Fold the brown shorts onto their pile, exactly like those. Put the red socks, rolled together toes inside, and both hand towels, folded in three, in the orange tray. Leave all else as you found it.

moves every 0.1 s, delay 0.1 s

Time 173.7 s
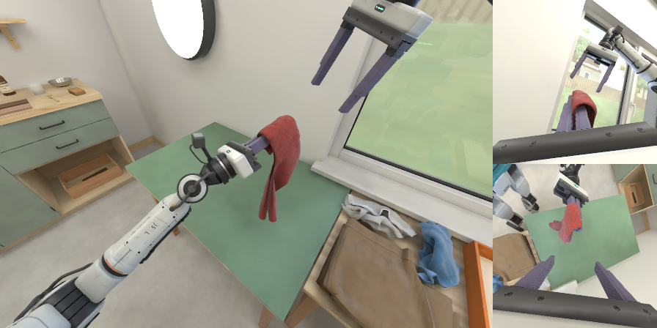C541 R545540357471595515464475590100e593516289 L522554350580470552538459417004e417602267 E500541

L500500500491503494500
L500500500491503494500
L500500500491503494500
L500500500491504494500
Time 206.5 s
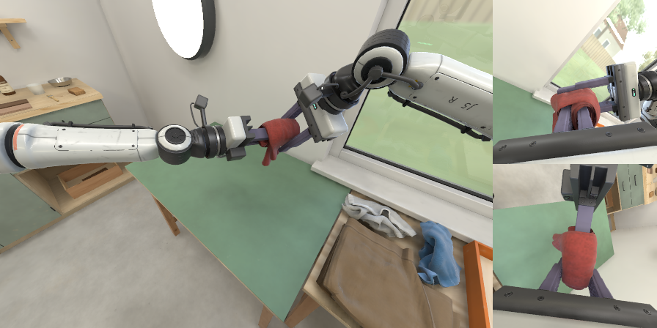C541 R519569354462581545473444578047e606535285 L522562350588517544540423450010e396533291 E500541

hold
hold
hold
hold
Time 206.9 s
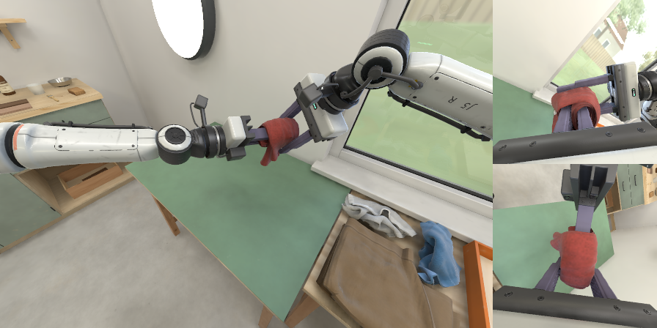C541 R519569354462581545473444578056e606535285 L522562350588517544540423450010e396533291 E500541

R501499500500500500514
hold
R501498500500500500520
R501497500
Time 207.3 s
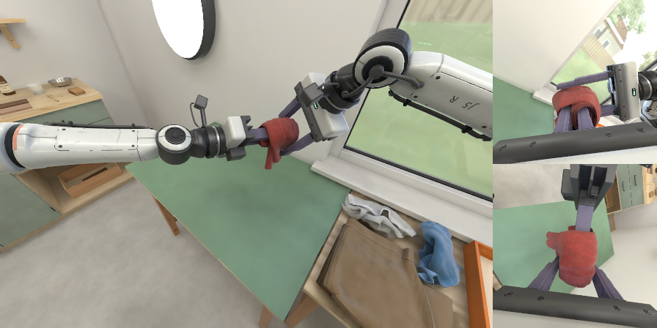C541 R519569354462581545473444578080e606535285 L522562350588517544540423450010e396533291 E500541

R501494498500500500506
R502491496
R504486492
R506481488
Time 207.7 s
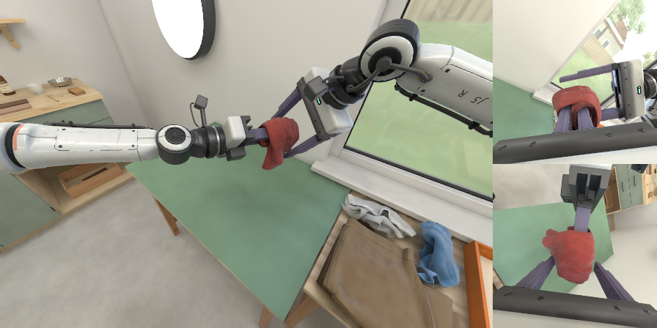C541 R520565352462581545473443578096e607534284 L522562350588517544540423450010e396533291 E500541

R505478485500500499503
R503478485
R499482486500500500496
R495487489501500501500
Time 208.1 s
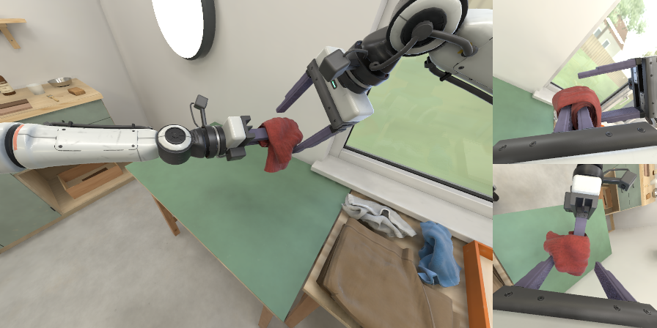C541 R522556346463581545472443578099e608530283 L522562350588517544540423450010e396533291 E500541

R490492490501500501490
R486493488501501501500
R483493488502501501485
R481494488502500501500
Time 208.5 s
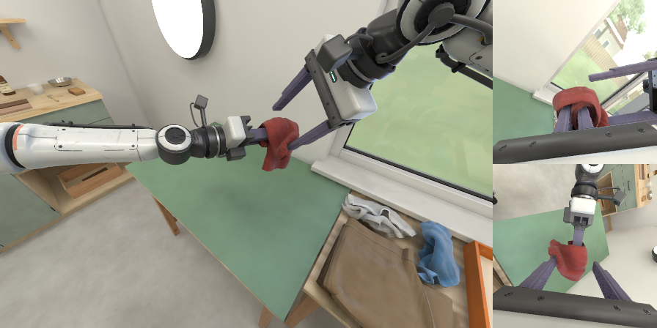C541 R517552341462579547474441577083e607528283 L522562350588517544540423450010e396533291 E500541

R481496489502500501494
R482497490
R484498493501500501494
R486500496501500501500e493494504
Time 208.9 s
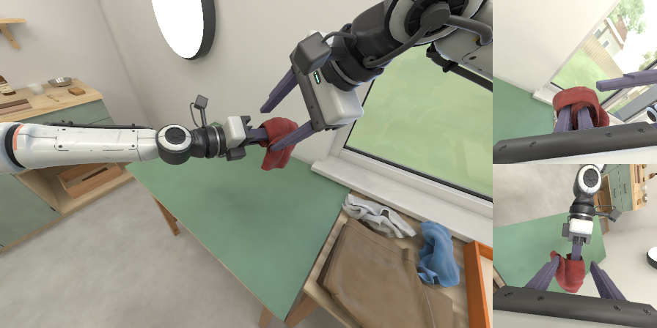C541 R508550336461577550475439575071e602525286 L522562350588517544540423450010e396533291 E500541

R488503498501500500495
R488505499
R489507501500500500496 L500500500
R490508504
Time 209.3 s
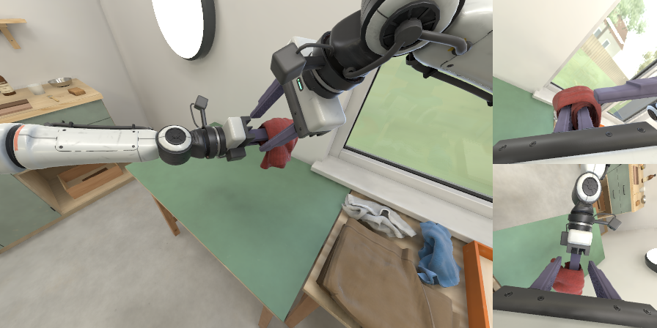C541 R503553336461577551475438575062e599525288 L522562350588517544540423450010e396533291 E500541

R492508506
R492509506
R493511507
R493513508
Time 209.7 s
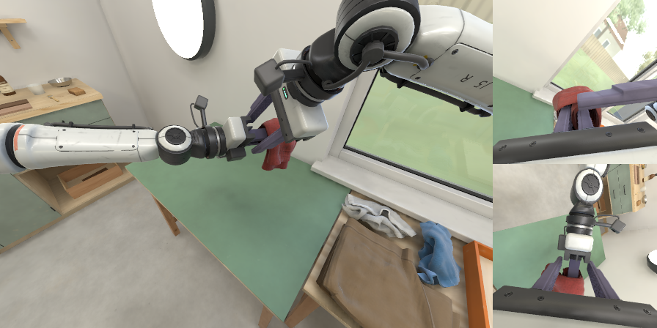C541 R499556338461577551475438575062e597526290 L522562350588517544540423450010e396533291 E500541

R494513508500500500497
R495512507500500500497
R496510506
R498507505
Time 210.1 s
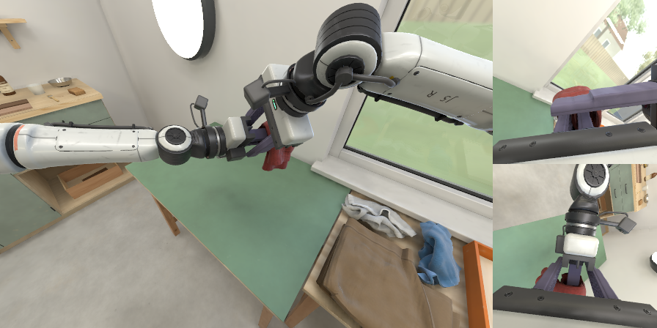C541 R497562342461577550475439575059e594528292 L522562350588517544540423450010e396533291 E500541

R499504503
R499502502
hold
R500500500
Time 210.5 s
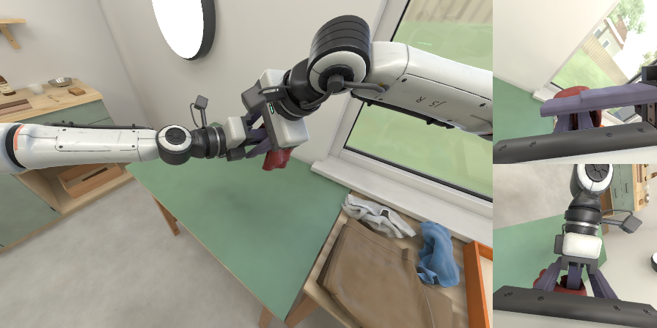C541 R496564343461577550475439575059e593530293 L522562350588517544540423450010e396533291 E500541

hold
hold
hold
hold
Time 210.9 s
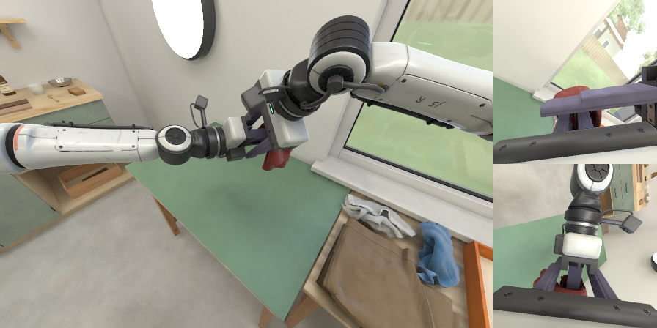C541 R496564343461577550475438575059e594530293 L522562350588517544540423450010e396533291 E500541

hold
hold
hold
hold
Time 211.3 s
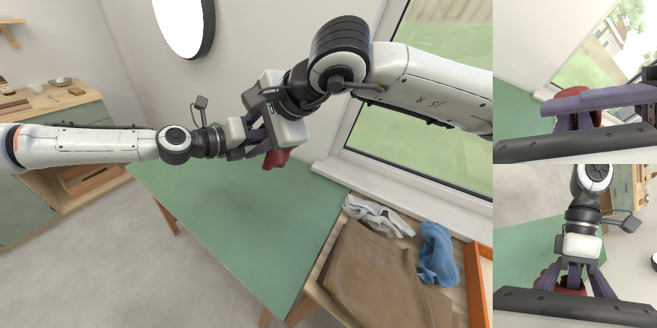C541 R496564343461577550475438575059e594530293 L522562350588517544540423450010e396533291 E500541

hold
R501500500500500500491
R501499500500499501474
R501499500
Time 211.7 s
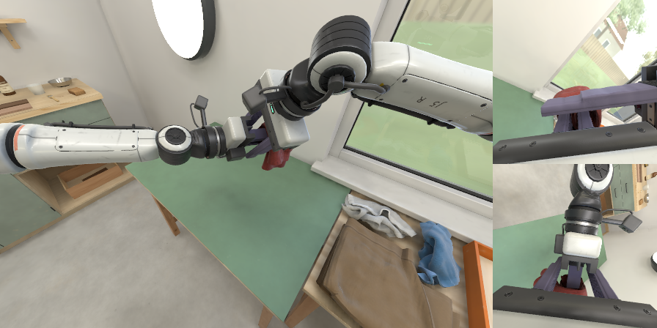C541 R496563343461577550475438575059e594530292 L522562350588517544540423450010e396533291 E500541

R502500501500500500473
R503501501500500500500
R504501502
R505501502500500500497
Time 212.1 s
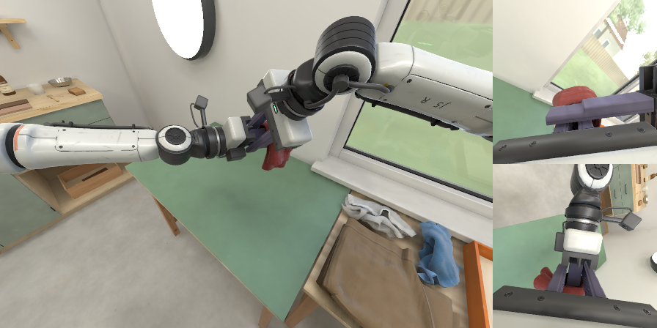C541 R498564343460577550475438575032e595530292 L522562350588517544540423450010e396533291 E500541

R505501502
R504501502
R504501502
R505501503
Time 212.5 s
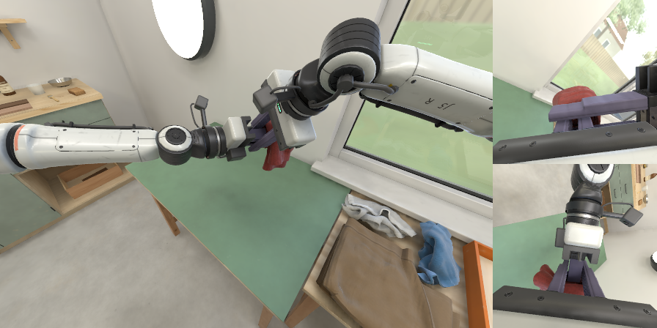C541 R499564344460577550475438575029e596531291 L522562350588517544540423450010e396533291 E500541

R505501503
R505501502
R505501502
R505501502
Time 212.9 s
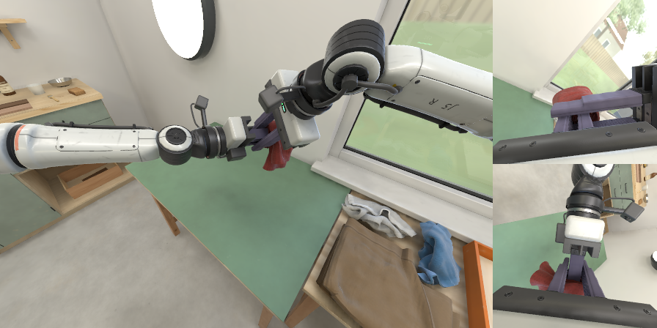C541 R501564345460577550475438575029e598531290 L522562350588517544540423450010e396533291 E500541

R505501503
R505501503
R505501503
R505501502
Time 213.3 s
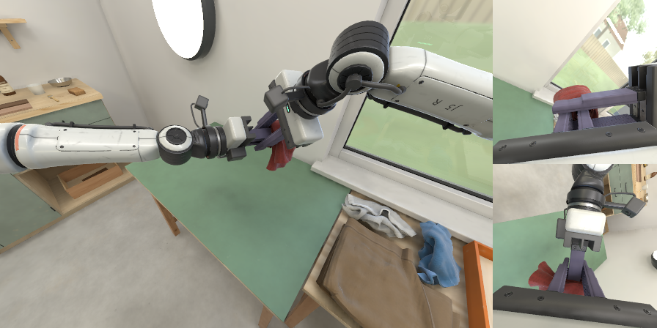C541 R503564346460577550475438575029e599532290 L522562350588517544540423450010e396533291 E500541

R505501502
R504501502
R504501502
R503501502
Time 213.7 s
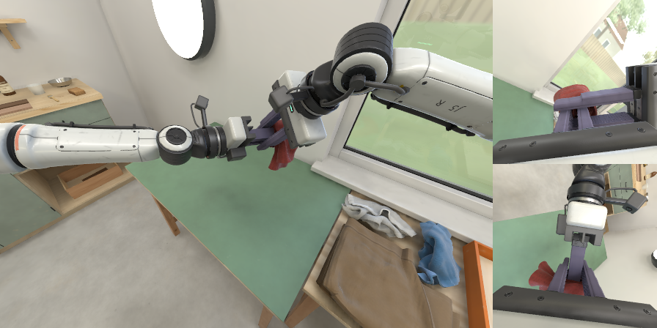C541 R505565347460577550475438575029e600532289 L522562350588517544540423450010e396533291 E500541

R502501502
hold
R501500500
hold
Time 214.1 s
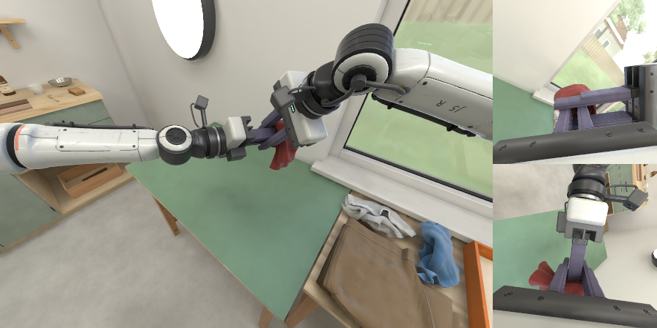C541 R505565347460577550475438575029e601533289 L522562350588517544540423450010e396533291 E500541

hold
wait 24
R501498499500500500512
R501496497500500500531
R501494495
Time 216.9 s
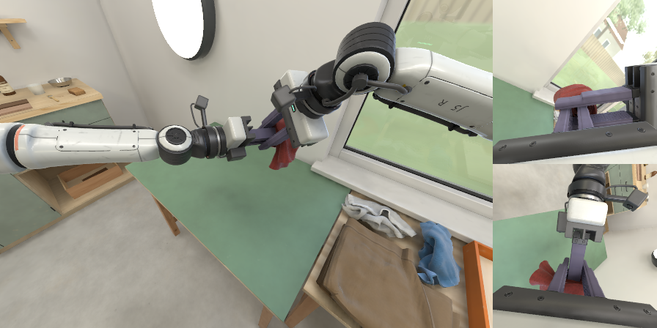C541 R506565347460577550475438575031e601532288 L522562350588517544540423450010e396533291 E500541

R502492494500500500540
R504489492500500500527
R506488491500500500533
R508489491
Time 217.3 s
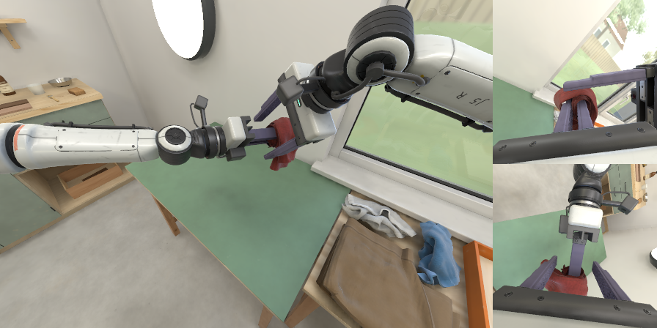C541 R507560344460577550475438575098e602531287 L522562350588517544540423450010e396533291 E500541

R509491491499500500517
R510494492
R511496494
R514498499
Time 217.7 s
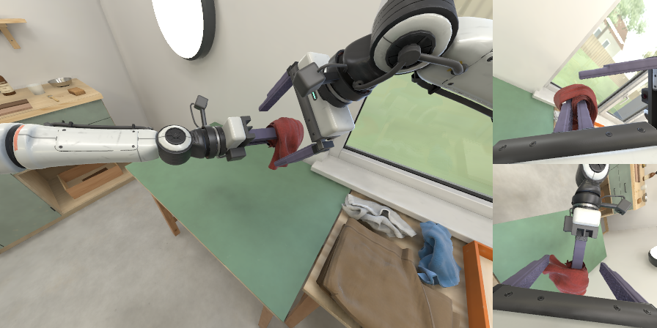C541 R512557340460577550475439575125e606529284 L522562350588517544540423450010e396533291 E500541

R516500502
R516500504
R516500505
R515501506
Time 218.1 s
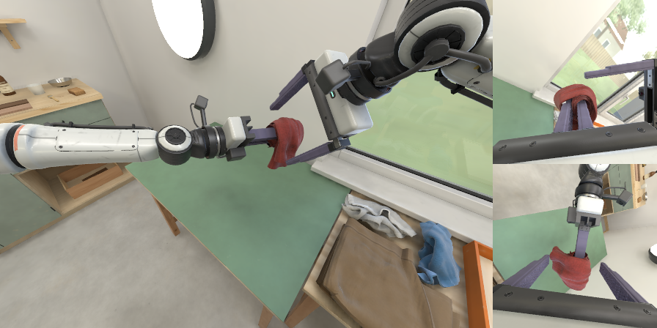C541 R519557341460577550475439575125e611531280 L522562350588517544540423450010e396533291 E500541

R514501506
R514502506
R514503506
R513503507
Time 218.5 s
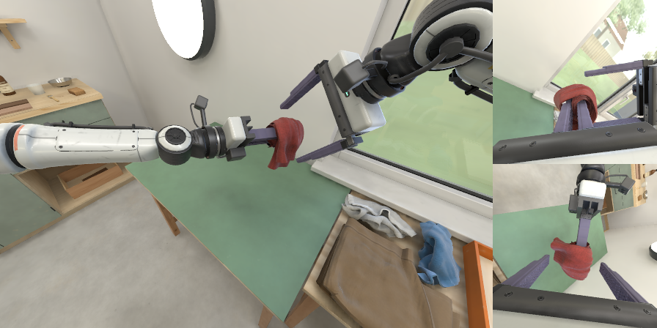C541 R525557344460577550475439575125e614532277 L522562350588517544540423450010e396533291 E500541

R510503506
R507502505
R505501503
R502501502
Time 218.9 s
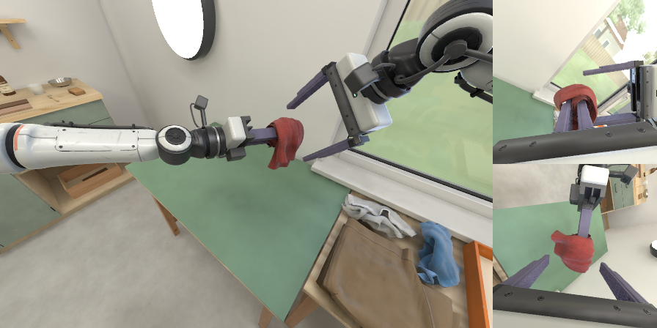C541 R529558346460577550475439575125e615533276 L522562350588517544540423450010e396533291 E500541

hold
hold
R500500499
hold
hold
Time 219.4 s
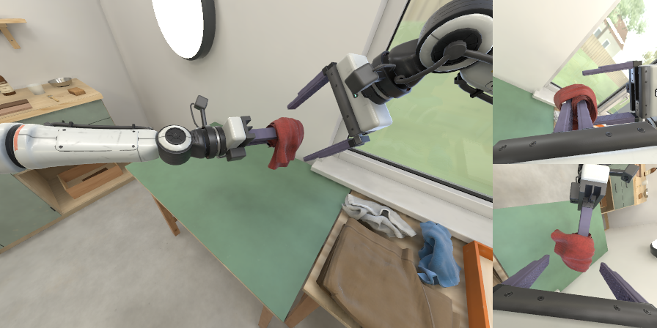C541 R529559346460577550475439575125e615534276 L522562350588517544540423450010e396533291 E500541

hold
hold
hold
hold
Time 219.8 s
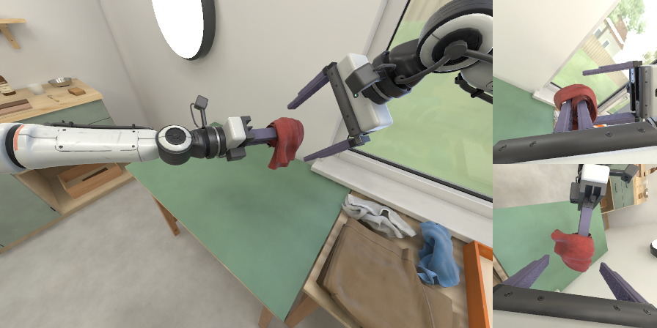C541 R529559346460577550475439575125e615533276 L522562350588517544540423450010e396533291 E500541

hold
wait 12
R499502502
R497504503500500500496
R495507504
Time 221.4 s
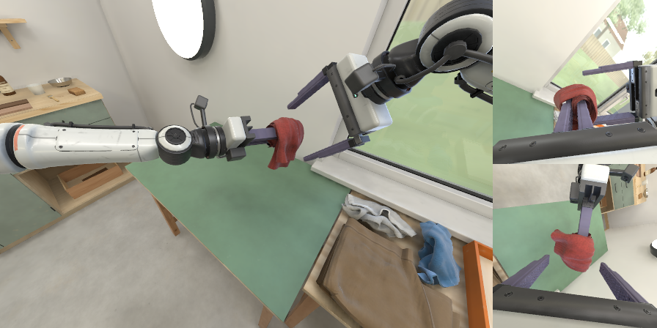C541 R529559347460577550475439575125e615534276 L522562350588517544540423450010e396533291 E500541

R494509506501500500490
R493510508e496499504
R492510509500500500486e493500507
R492510510e494504507
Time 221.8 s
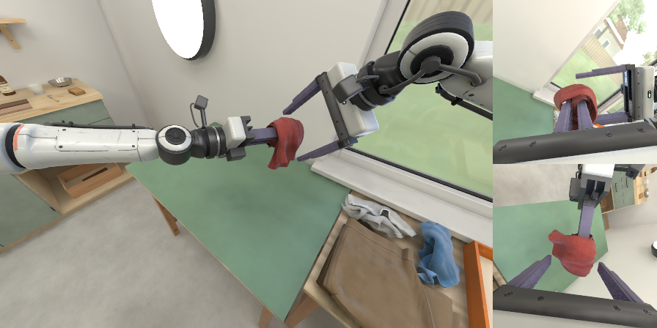C541 R526563350460577550475438575105e613534278 L522562350588517544540423450010e396533291 E500541

R492512510500499500489
R493510509
R494508508501500500495
R496506507
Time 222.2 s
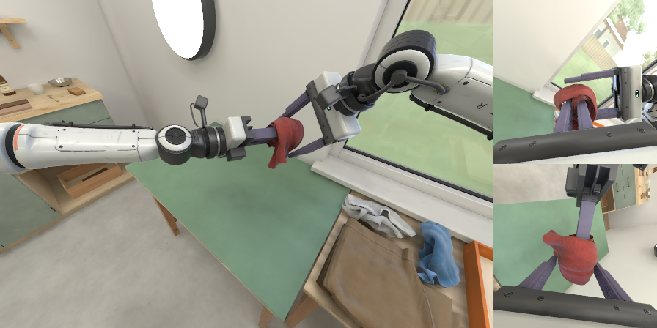C541 R523567353460577550474439575090e610536281 L522562350588517544540423450010e396533291 E500541

R497504505
hold
R499500500
hold
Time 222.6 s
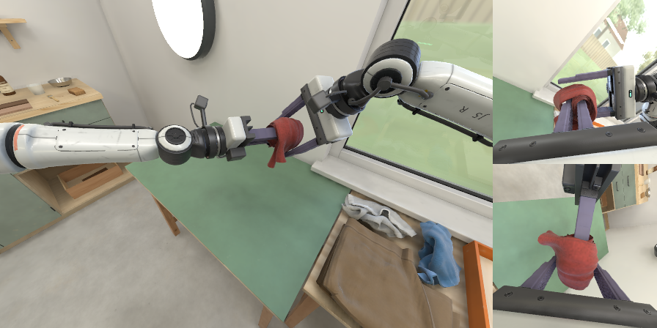C541 R521569356460577550475438574085e609537282 L522562350588517544540423450010e396533291 E500541

hold
hold
hold
R500500500500500500497
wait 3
R500500500500500500497
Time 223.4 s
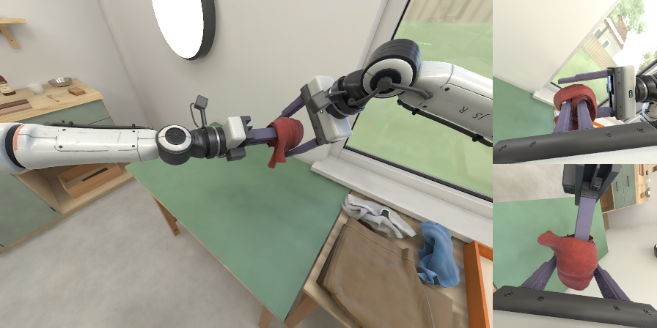C541 R521569356460577550475438574082e609537282 L522562350588517544540423450010e396533291 E500541

hold
R500500500500500500497
hold
R500500500500500500497
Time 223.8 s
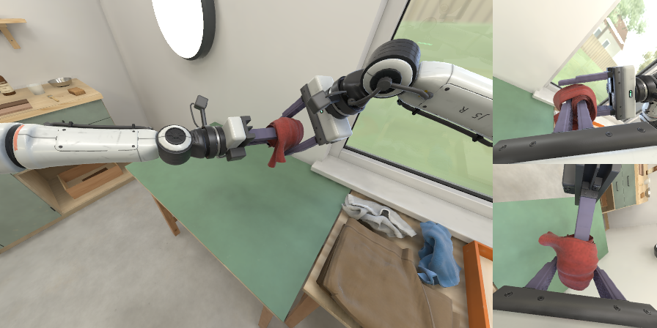C541 R521569356460577550475438574076e609537282 L522562350588517544540423450010e396533291 E500541

hold
R500500500500500500497
hold
R500500500500500500497
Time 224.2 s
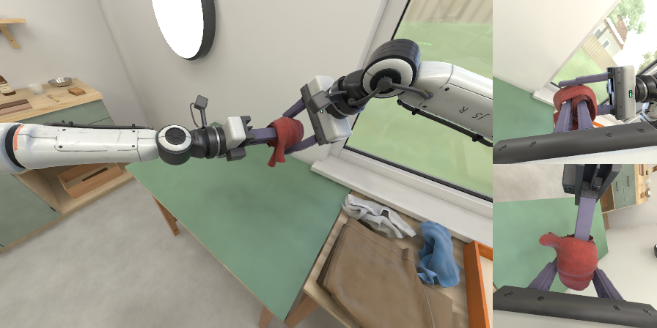C541 R521569356460577550475438574070e609537282 L522562350588517544540423450010e396533291 E500541

hold
R500500500500500500497
hold
R500500500500500500497
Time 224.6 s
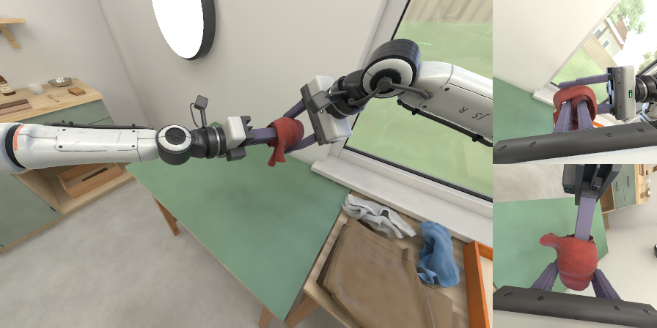C541 R521569356460577550475438574064e609537282 L522562350588517544540423450010e396533291 E500541

hold
R500500500500500500497
hold
R500500500500500500497
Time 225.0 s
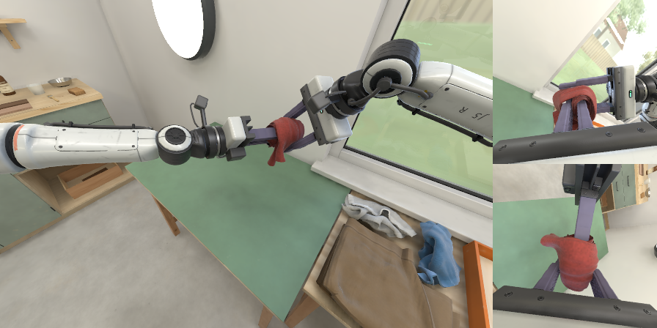C541 R521569356460577550475438574058e609537282 L522562350588517544540423450010e396533291 E500541

hold
R500500500500500500497
hold
R500499500500500500497
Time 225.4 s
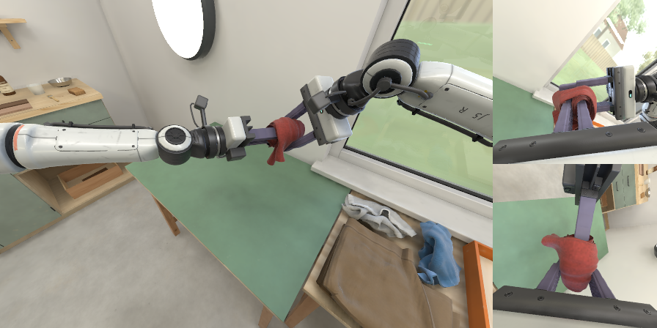C541 R521569356460577550475438574052e609537282 L522562350588517544540423450010e396533291 E500541

hold
hold
R500500500500500500497
hold
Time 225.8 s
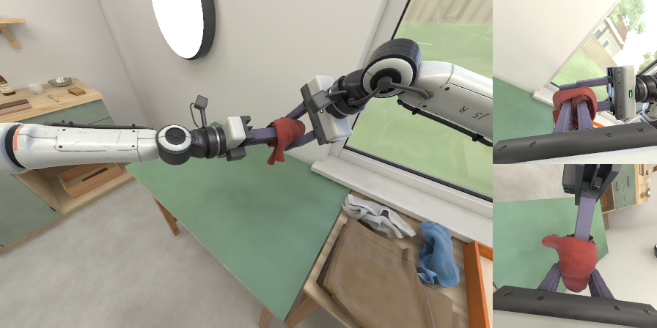C541 R521569356460577550475438574050e609537282 L522562350588517544540423450010e396533291 E500541

R500500500500500500497
hold
R500500500500500500497
hold
R500500500500500500497
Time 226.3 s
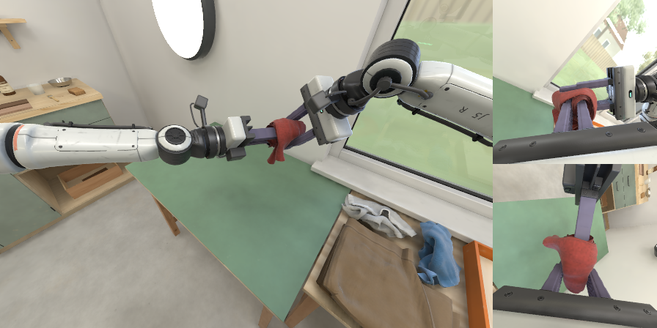C541 R521569356460577550474438574041e609537282 L522562350588517544540423450010e396533291 E500541

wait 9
R501500501
R502500501
R503500501
R504500502
R505500503499501500500
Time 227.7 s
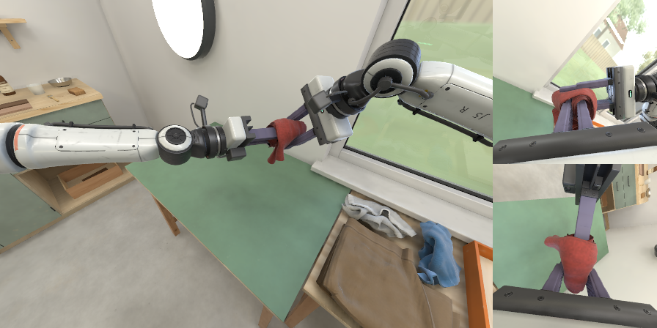C541 R522569356460577550474438574041e609537282 L522562350588517544540423450010e396533291 E500541

R505501503499501500497
R505501503
R505501503
R503500502500500501500
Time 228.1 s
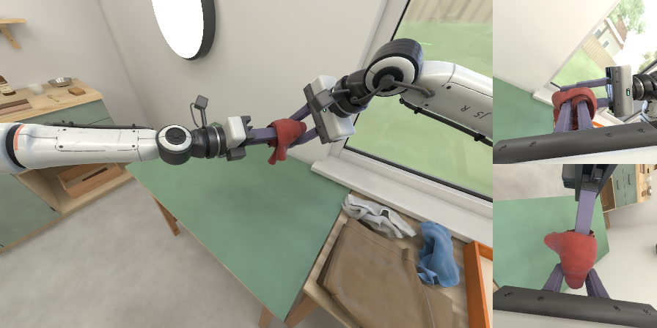C541 R524570357461577550475439575038e610537281 L522562350588517544540423450010e396533291 E500541

R502500501500500501497
R502501501
R502501501500500500497
hold
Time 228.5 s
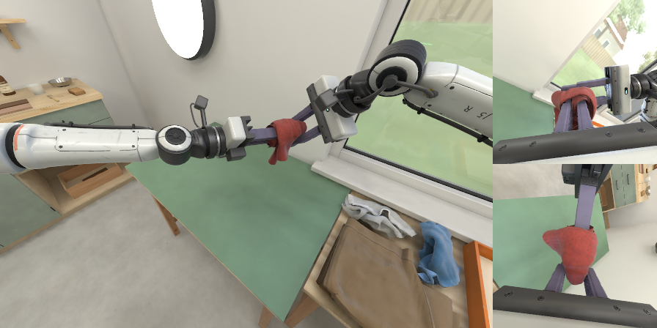C541 R525570358460577550476438575032e611537281 L522562350588517544540423450010e396533291 E500541

R500500500500500500497
hold
R500500500500500500497
hold
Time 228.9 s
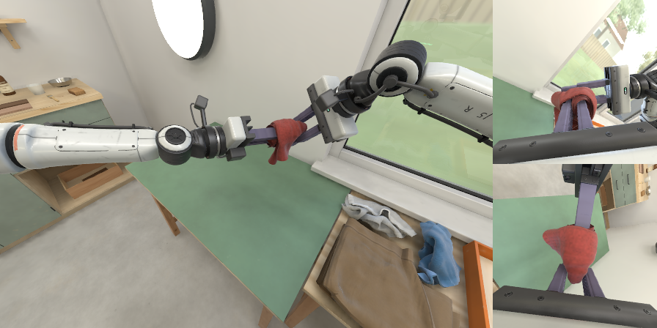C541 R525570358460577550475438575026e611538281 L522562350588517544540423450010e396533291 E500541

R500500500500500500497
hold
R500500500500500500497
hold
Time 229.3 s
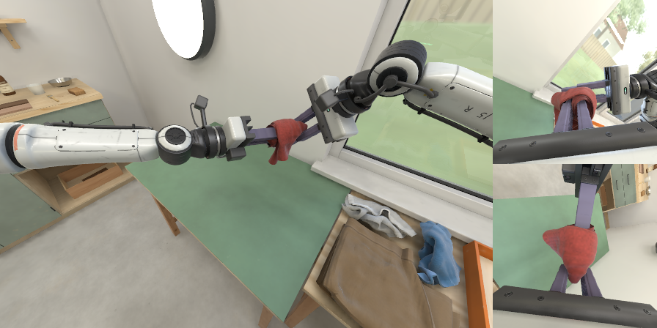C541 R525570358460577550475439575021e611538281 L522562350588517544540423450010e396533291 E500541

R500500500500500500497
hold
R500500500500500500497
hold
R500500500500500500497
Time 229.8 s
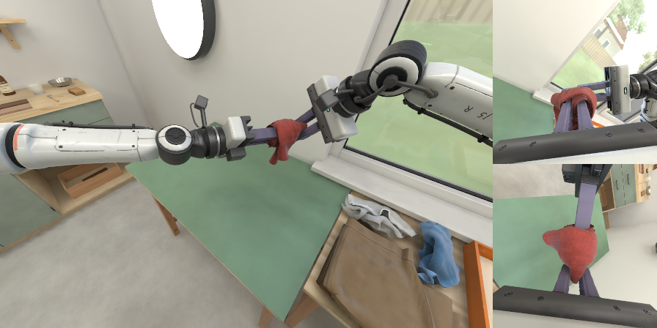C541 R525570358460577550475439575015e611537281 L522562350588517544540423450010e396533291 E500541

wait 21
R501500501
R502500501
R503501501
R504501502500500500497
R504501502
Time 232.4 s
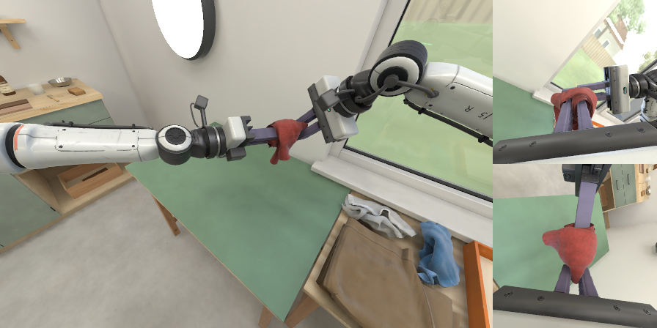C541 R526570358460577550475439575014e611538280 L522562350588517544540423450010e396533291 E500541

R504501502
R505501502
R504501502
R503500502
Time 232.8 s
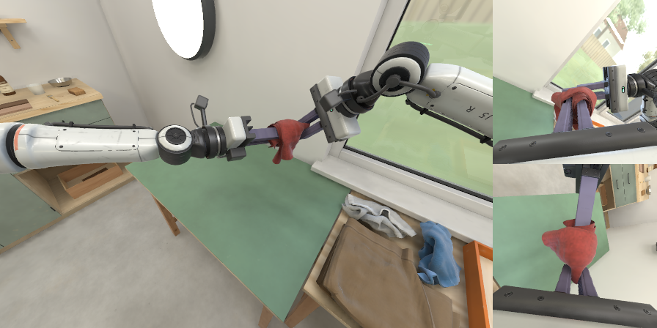C541 R528570359460577550475439575013e611538280 L522562350588518544540423450010e396533291 E500541

R502500501500500499500
hold
R500500500
hold
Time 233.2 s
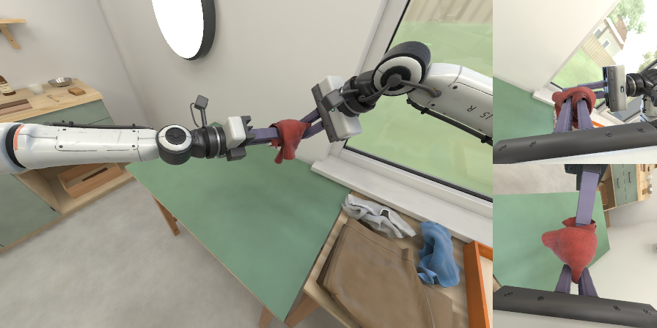C541 R529570360461577550475439575013e611538280 L522562350588517544540423450010e396533291 E500541

hold
R501500501
R502500501
R503501501
R503501501500500501497
R504501502
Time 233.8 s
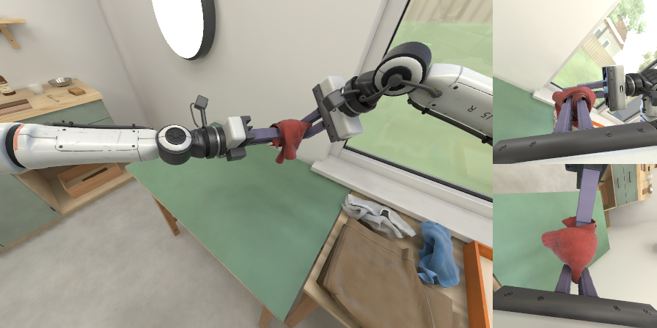C541 R530571360460577550475439575013e612538280 L522562350588517544540423450010e396533291 E500541

R505501502
R504500502
R503500502
R503501501
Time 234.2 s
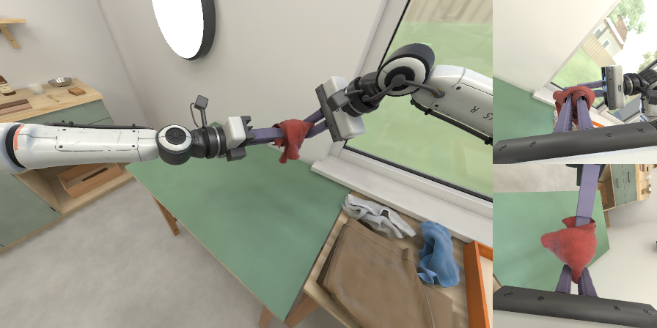C541 R531571361460577550475439575012e612539279 L522562350588517544540423450010e396533291 E500541

hold
R501500500
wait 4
R501500501
hold
